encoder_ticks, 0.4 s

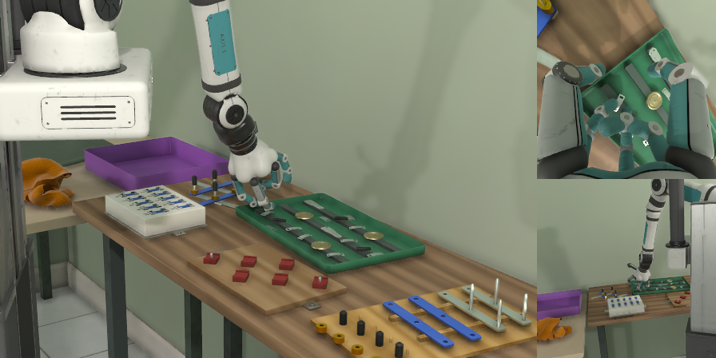R joints -60 63 101 34 -18 91, 403 506 47, 40 35 -85, 43 -89 -16, 52, tips 0 -60 147, 56 -18 146, -12 -17 93, -13 18 147, -21 -7 147. Torso joints 866. Camera 193 -1296 634, 11 95 -29, 99 -11 1
1367,2769,3195,2438,1845,3080,52,0,-60,147,56,-18,146,-12,-17,93,-13,18,147,-21,-7,147,866

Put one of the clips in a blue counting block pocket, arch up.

1368,2793,3179,2412,1838,3108,52,0,-60,147,57,-19,147,-12,-17,94,-13,18,147,-22,-7,147,866
